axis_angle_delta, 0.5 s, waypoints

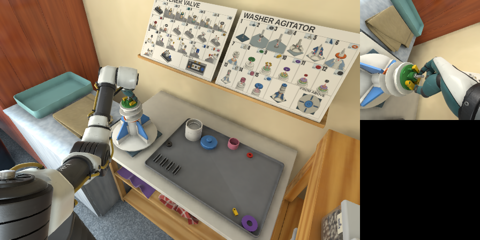R 676 -134 251, 33 -25 -91, 65 76 2, 17, tips 14 24 124, 15 69 125, 7 44 67, -10 41 60, -22 40 54. Base. Camera -61 -397 820, 73 3 -68, 8 -100 3

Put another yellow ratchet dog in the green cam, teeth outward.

position: 0.0 -0.1 1.0; rotation: 0.47 -0.86 -0.20 0.1; gripper: 2.1; thumb: 0.1 -0.3 0.0; index: 0.0 0.1 0.0; middle: 0.0 0.0 -0.1; ring: 0.0 0.0 0.0; little: 0.0 0.0 0.0
base: 0.0 0.0 0.0
